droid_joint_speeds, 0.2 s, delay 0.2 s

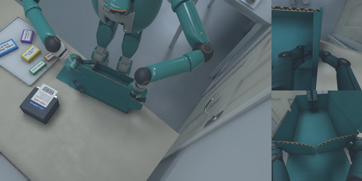R joints 52 44 -49 97 96 -42 44, 477 19 884, 12 86 -50, 99 -13 2, 126, tips 0 -86 138, 12 83 139, -12 81 142. L joints 71 61 -59 96 80 -89 -46, 493 254 880, 1 1 -100, 7 100 1, 9, tips 0 8 142, 12 -18 144, -12 -18 144. Torso joints 473. Base. Camera 992 248 1963, -45 0 -89, -34 93 17

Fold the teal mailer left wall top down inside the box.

[0.00, 0.00, 0.00, 0.00, 0.00, 0.00, 0.00, 0.00, 0.000, 0.000, 0.000, 0.000, 0.000, 0.000, 0.000, 0.000, 0.000, -0.09, 0.07, 0.10, -0.05, 0.16, 0.11, -0.18, 1.00, 0.000, -0.005, 0.000, 0.000, 0.011, -0.002, 0.000, 0.011, -0.002, 0.000, 0.000, 0.000, 0.00]
